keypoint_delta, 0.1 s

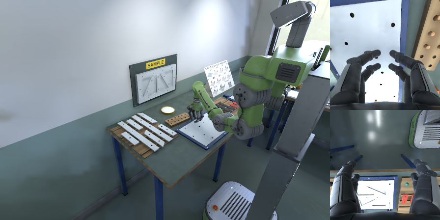R 913 680 1309, 0 100 0, -73 0 -68, 126, tips 18 -74 147, 18 74 147, -18 74 147, -18 -74 147. L 222 739 1105, 1 100 -1, -60 1 80, 19, tips 18 17 146, 18 -18 146, -18 -18 146, -18 17 146. Base. Camera 809, 0 51 86, 100 0 0

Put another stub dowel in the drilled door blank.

R500500500i500500500 L465501541495499507500500500t500501499i500499500m500500500r500499500 B500500500
